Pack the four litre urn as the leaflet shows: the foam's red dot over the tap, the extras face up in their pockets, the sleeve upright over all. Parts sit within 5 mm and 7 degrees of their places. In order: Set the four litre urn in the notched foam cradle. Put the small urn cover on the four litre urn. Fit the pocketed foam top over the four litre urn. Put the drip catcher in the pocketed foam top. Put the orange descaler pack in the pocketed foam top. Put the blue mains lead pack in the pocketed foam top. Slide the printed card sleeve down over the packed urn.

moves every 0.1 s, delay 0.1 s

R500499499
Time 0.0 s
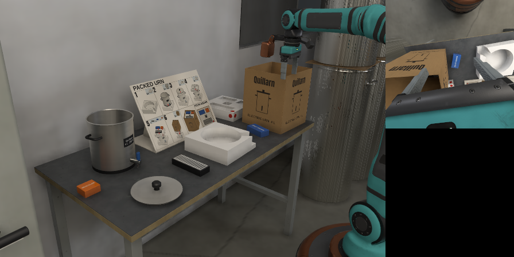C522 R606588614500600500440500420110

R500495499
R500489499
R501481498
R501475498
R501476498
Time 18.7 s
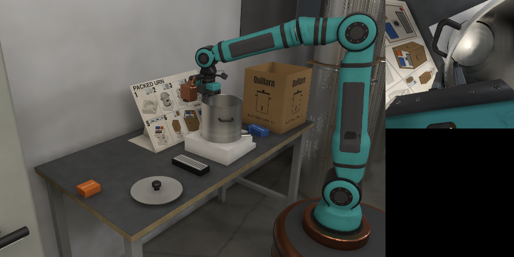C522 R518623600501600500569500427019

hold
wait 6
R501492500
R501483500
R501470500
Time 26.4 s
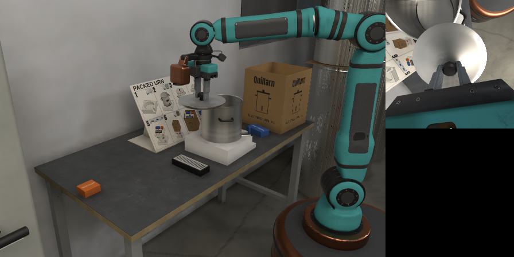C522 R513594557500600499569500427031

R543499559
R539500554
R533504545
R527507536
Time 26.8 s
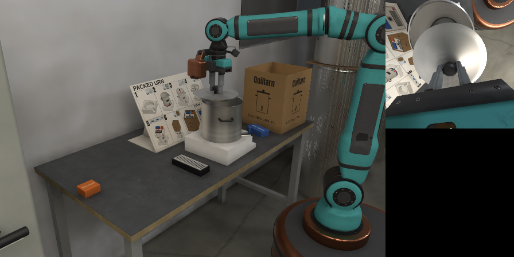C522 R527594577499600499569500427031

R518511523
R510511513
R504508505
hold
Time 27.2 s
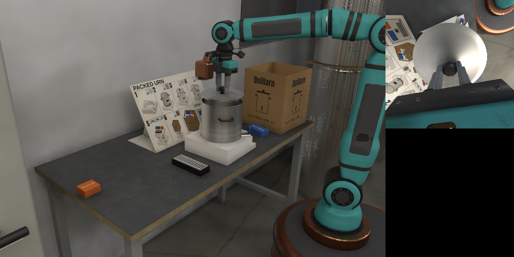C522 R533597585500600500569500427031

hold
hold
R501501499499500502500
R500504498497500503500
R500505498497500503500
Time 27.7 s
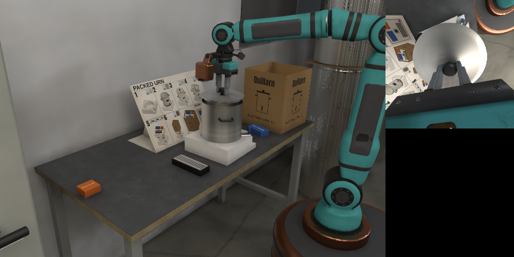C522 R533599585499600499569500427031

R501505499498500502500
R502503500
R503502501
R503502501
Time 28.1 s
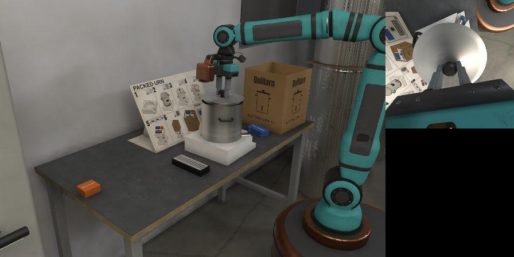C522 R533601585497600497569500427031

R502504501501500500500
R500505499502500498500
R499505499503500497500
R499503498
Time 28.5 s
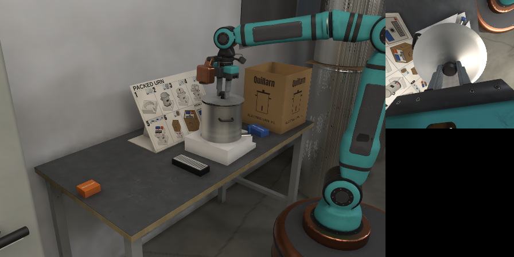C522 R533602585498600498569500427031

hold
R501499499
hold
R501499500
R501499500500500500517
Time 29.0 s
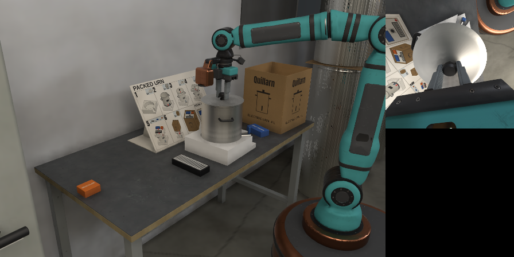C522 R533603585500600500569500427031

hold
R501498500
hold
hold
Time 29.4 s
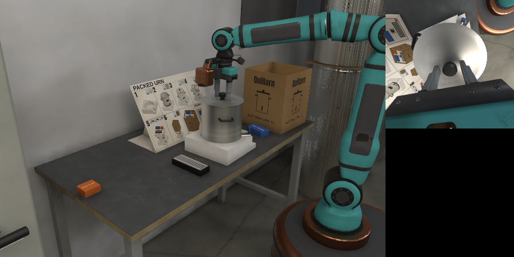C522 R533603585500600500569500427048

hold
R501492500
R501484500
R502474502
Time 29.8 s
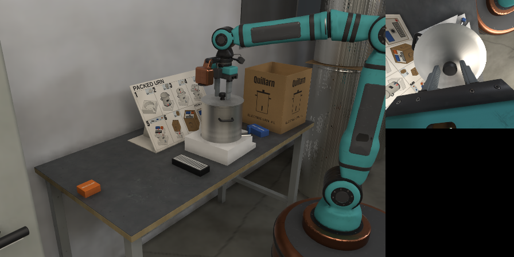C522 R533603585500600500569500427048

R503471507
R504476523500502500500
R506486541500505500500
R508496559500510500500
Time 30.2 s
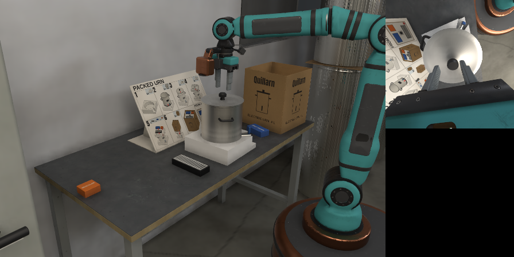C522 R533593589499600500568500427048

R511503570500515500509
R512507576501521500500
R513510578501525499512
R512511578501527499500
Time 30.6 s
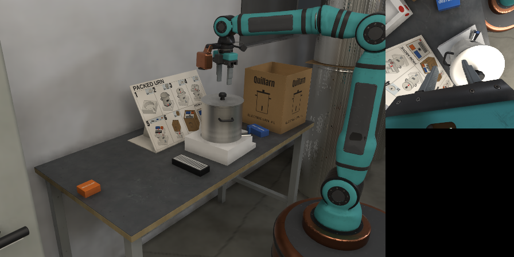C522 R536594610499600499556500417057

R512511578501528500509
R512512578501529500500
R513512578501529500510
R513512578501529499500
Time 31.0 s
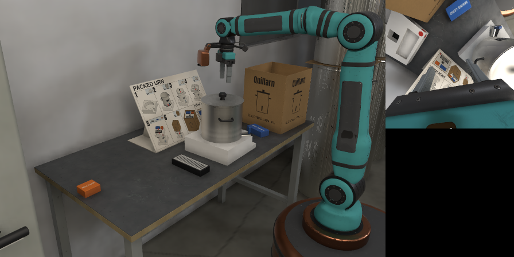C522 R540598640499600499521499402085

R512512578501528499509
R511512578501528499500
R511513578501528500500
R511518577501529500500
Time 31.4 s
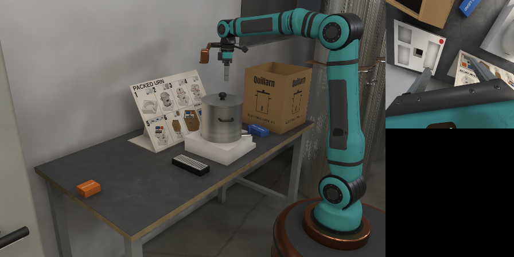C522 R544603667500600499487499401094

R511524574502529499500
R510536567501528499500
R509546559501526499500
R507555545501521500500
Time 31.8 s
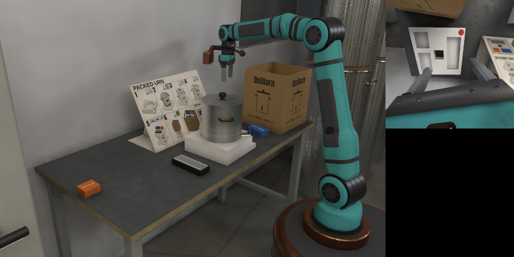C522 R547610690500600499458499409094

R505558532501516500500
R503554518501510500500
R501546509501506500500
R500533503
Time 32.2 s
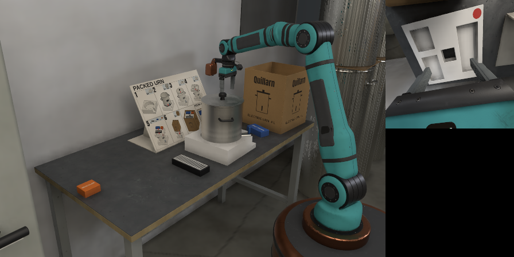C522 R549632704500600499439499421094

R500522500
R500511500
R500504499
hold
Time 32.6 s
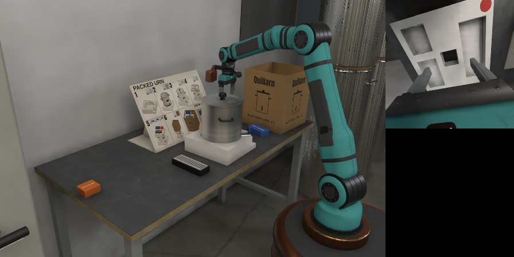C522 R549640705500600500438500422094

hold
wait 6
R499506499
R499513499
R499521499
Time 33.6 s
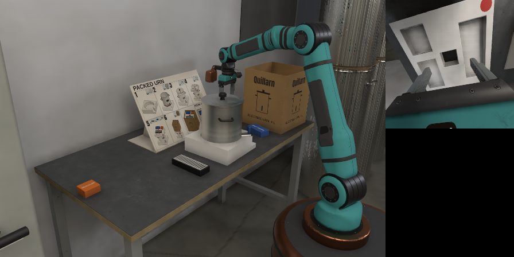C522 R549640705500600500438500422094

R500522499
R500519498
R500514498
R500507499
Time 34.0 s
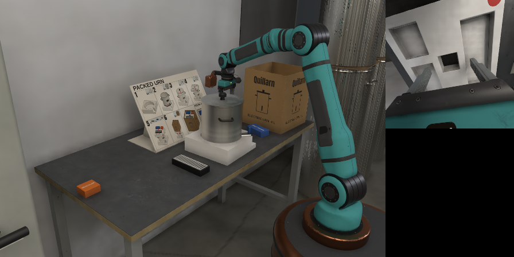C522 R549648705500600500438500422094

hold
hold
R500498499500500500460
R500498499500500500460
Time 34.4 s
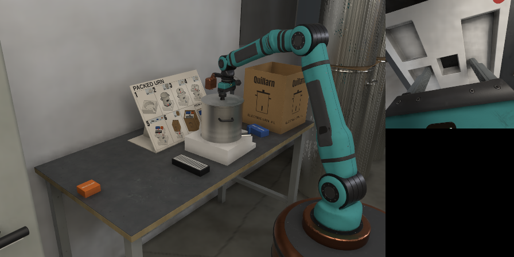C522 R549650705500600500438500422094

R500498499500500500460
R500499499501500500460
R500499499501500500490
R500499499500500500490
R500499499500500500490
hold
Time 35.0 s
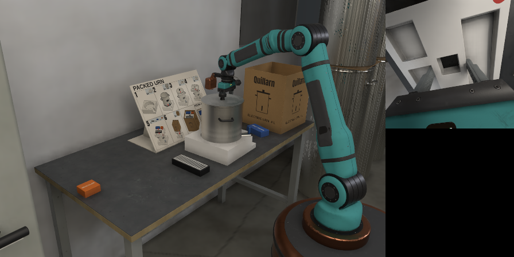C522 R549650705500600500438500422074

hold
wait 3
R500492499
R500484499
R500470499
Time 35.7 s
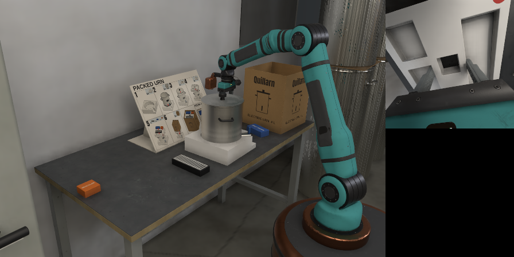C522 R549649705500600500438500422074

R500458499
R500443499
R500433499
R501426499
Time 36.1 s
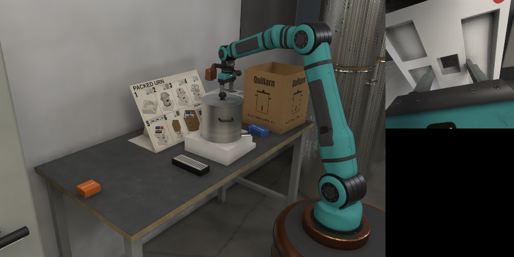C522 R549635705500600500438500422074

R500424499
R500422499
R500422498
R500422497500499499500
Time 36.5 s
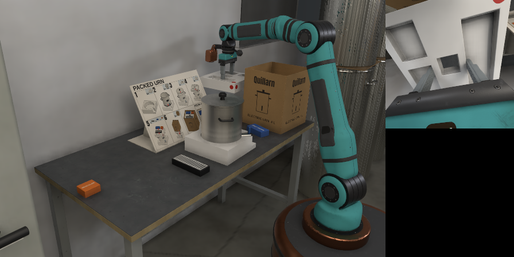C522 R549608705500600500438500422074

R500423495500497500500
R498427486500494500500
R497435476500489500500
R494452459500484500500
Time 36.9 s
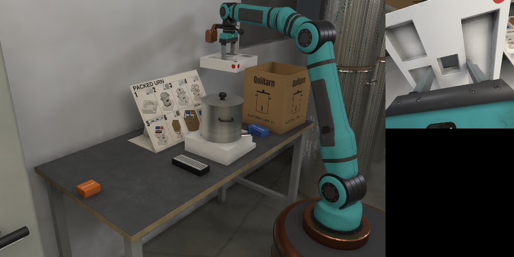C522 R548582702500600500441500419074

R492469446500480500500
R491484434500476500500
R490493427500473500500
R489497424500471500500
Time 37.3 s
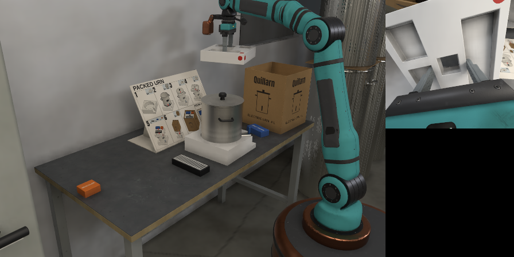C522 R546572684500600501463501407074

R489499423499471500500
R489499423499471500500
R489499423499471500500
R489499423499471500500
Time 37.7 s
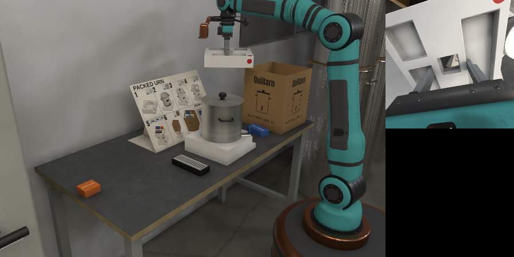C522 R542572658500600501498501400074

R489498423499471500500
R489499424499471501500
R489499424499471501500
R489499423499471501500
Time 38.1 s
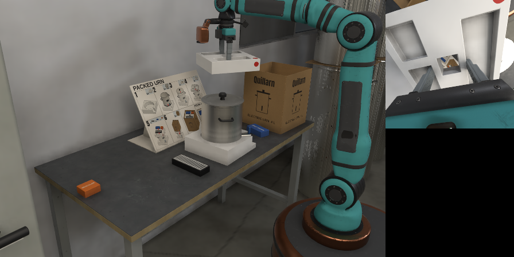C522 R538572631500600501533501406074

R488499423499471500500
R488499423499472500500
R489500425499474500500
R491507431499479500500
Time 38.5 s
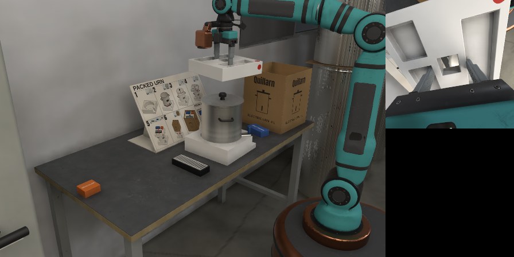C522 R534572605500600501563501423074

R492516440499485501500
R494526458499491501500
R496530474499495501500
R498527488
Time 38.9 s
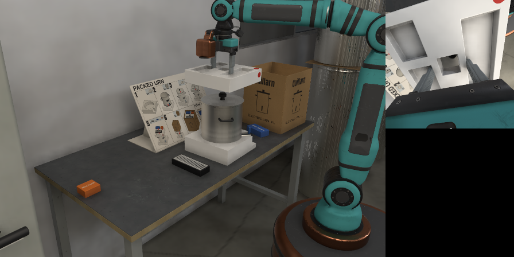C522 R531578585500600501576501435074

R500520495
R501510498500500500500
hold
hold
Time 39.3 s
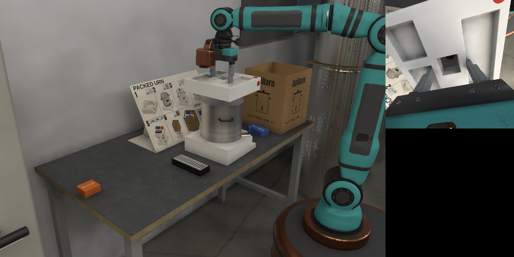C522 R531585583500600500577500436074

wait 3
R502500500
hold
hold
R501498500
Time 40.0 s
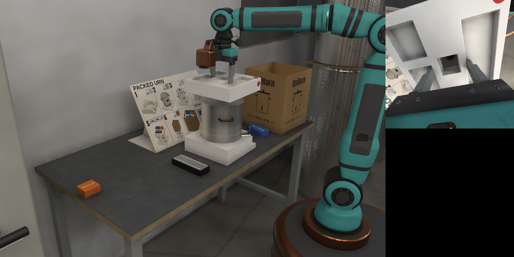C522 R531585583500600500577500436074

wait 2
R501500500
R501503500
R501507500
R501511500
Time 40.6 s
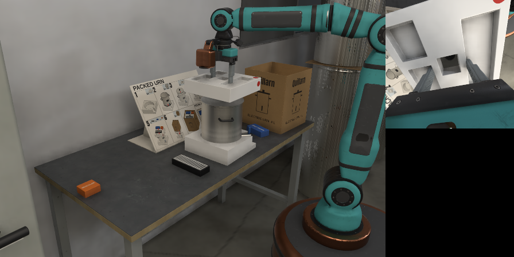C522 R531586584500600500577500436074

R501516500
R501520500
R501523499
R501522499
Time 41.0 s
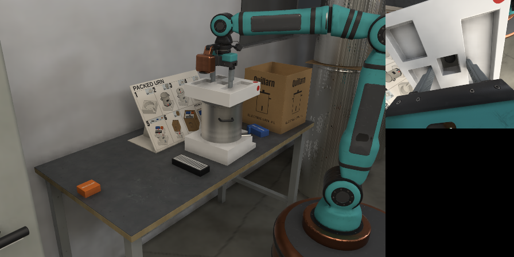C522 R531591584500600500577500436074

R501517499
R501512500
hold
hold
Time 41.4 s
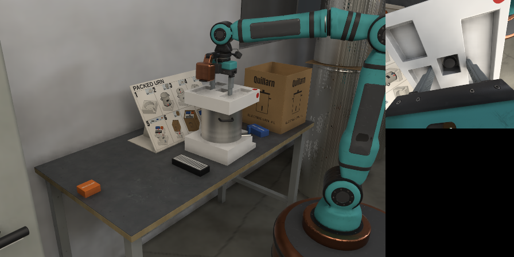C522 R531598584500600500577500436074

hold
hold
R501499500499500500516
hold
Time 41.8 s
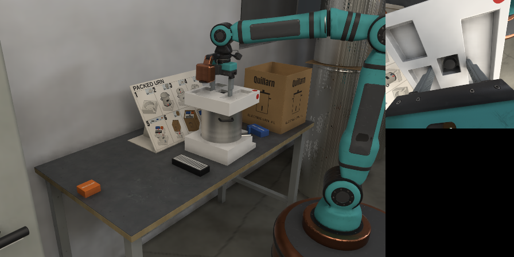C522 R531599584500600500577500436078

R501499500
hold
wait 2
R501492500
R500484499
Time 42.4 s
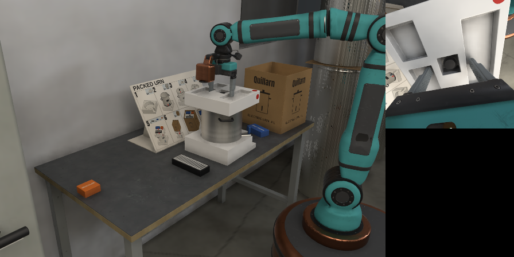C522 R531599584500600499577500436090

R497476494
R491472486500503500500
R480473472501512500500
R469477458500522500500
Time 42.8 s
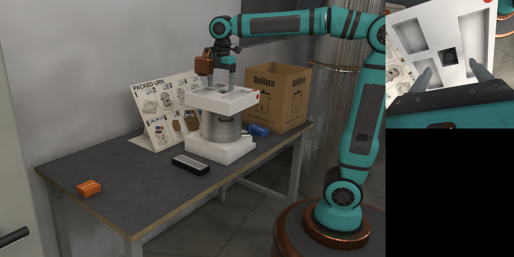C522 R529591581500600499576500435090

R461482447500533500500
R457487442500541500500
R457498441500546500500
R459512444500547500496
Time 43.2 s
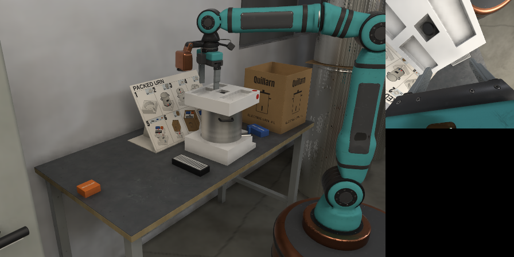C522 R516585563500600500544500410090

R466533452499547500500
R472549461499548501500
R481562472500548501500
R487569480500547501497
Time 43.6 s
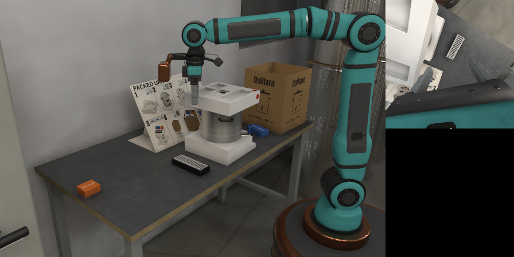C522 R504597547501600500488500401086

R492573487500544500500
R495574492499539500500
R498571496500528500500
R500566498500516501500
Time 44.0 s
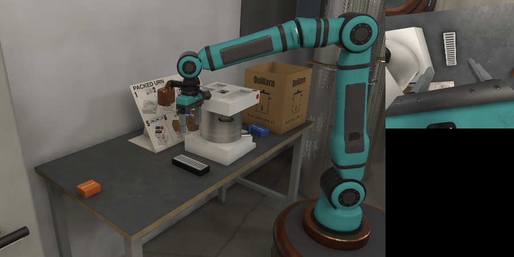C522 R500623542501600500440500420083

R501556499
R502545500500502501497
R502532500
R501521500
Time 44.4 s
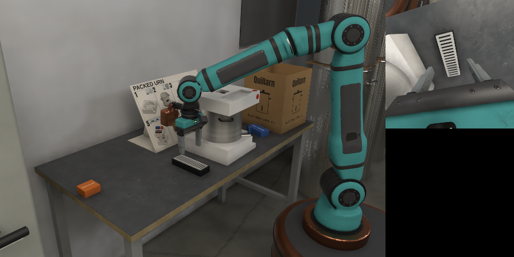C522 R500642542501600500433500426080

R501510500
R501504500
hold
hold
